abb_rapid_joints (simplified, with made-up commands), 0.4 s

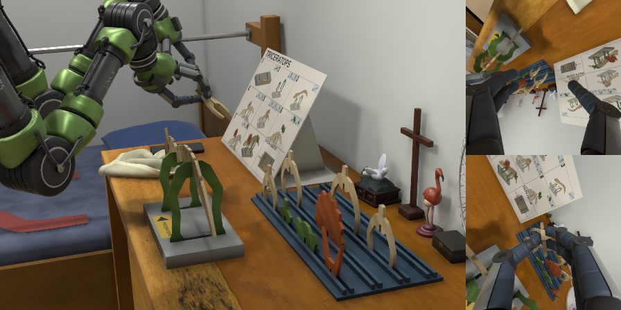R joints -44 17 115 2 -107 50, 538 134 257, 83 16 -53, 55 -30 77, 0, tips 0 -9 145, 12 8 146, -12 9 146. L joints 20 16 127 7 -105 -136, 537 296 268, 23 -46 -86, 68 70 -20, 79, tips 0 49 145, 12 -48 147, -12 -47 147. Torso joints 764. Base. Camera 227 -1244 593, 25 91 -32, 96 -28 -4
T_ROB_R: MoveAbsJ [-43.7,17.4,114.7,2.2,-106.9,49.8], v10, fine, tool0;
T_ROB_R: g_MoveTo 0.2;
T_ROB_R: Set_thumb [0.0,-8.7,144.8];
T_ROB_R: Set_index [11.5,8.5,146.4];
T_ROB_R: Set_middle [-11.5,8.9,146.0];
T_ROB_L: MoveAbsJ [19.7,15.8,126.7,6.8,-104.5,-136.4], v10, fine, tool0;
T_ROB_L: g_MoveTo 79.4;
T_ROB_L: Set_thumb [0.0,48.9,145.3];
T_ROB_L: Set_index [11.5,-47.8,146.7];
T_ROB_L: Set_middle [-11.5,-47.2,146.9];
Set_torso [764.2];
Set_base [0.0,0.0,0.0];

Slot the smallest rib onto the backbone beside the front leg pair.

T_ROB_R: MoveAbsJ [-45.1,15.4,122.8,6.2,-104.8,82.9], v150, fine, tool0;
T_ROB_R: g_MoveTo 0.0;
T_ROB_R: Set_thumb [0.0,6.6,137.5];
T_ROB_R: Set_index [11.5,-7.2,139.3];
T_ROB_R: Set_middle [-11.5,-5.9,139.1];
T_ROB_L: g_MoveTo 79.9;
T_ROB_L: Set_thumb [0.0,49.2,145.2];
T_ROB_L: Set_index [11.5,-48.2,146.7];
T_ROB_L: Set_middle [-11.5,-47.6,146.9];
Set_base [-0.1,0.1,0.0];
